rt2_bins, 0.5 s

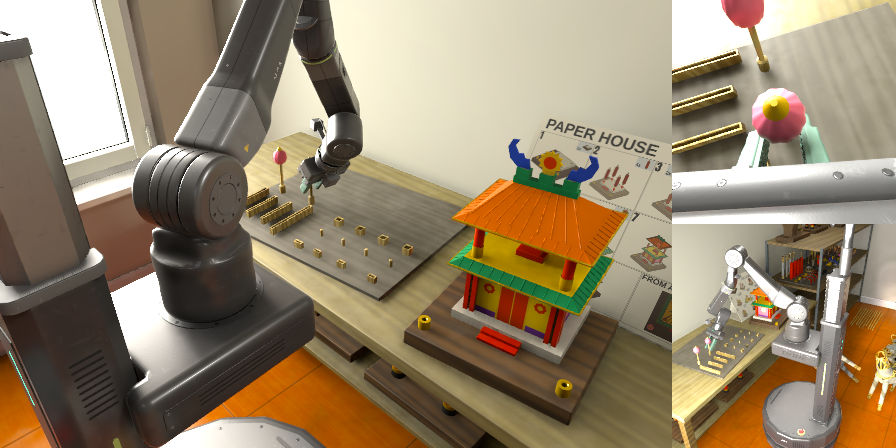R 523 264 61, 10 63 -77, 99 -17 0, 28. Base. Camera -261 -605 651, 61 61 -52, 70 -72 -2

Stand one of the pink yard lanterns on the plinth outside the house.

0 128 129 128 128 127 128 247 128 128 128
